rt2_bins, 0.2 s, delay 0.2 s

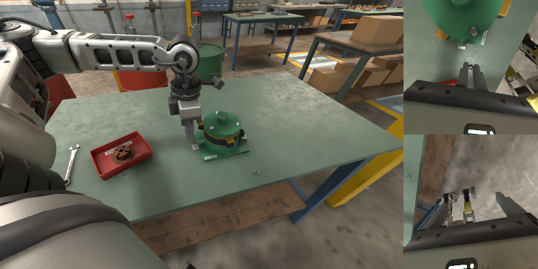R 341 -215 1067, 0 0 -100, 0 -100 0, 110. L 373 268 957, 0 0 -100, -68 -73 0, 12. Base. Head 34 43. Camera 109 46 1269, 61 41 -68, 56 -83 0

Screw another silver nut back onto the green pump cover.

0 128 128 128 128 128 128 0 150 127 137 128 129 201 255 128 128 128 128 128
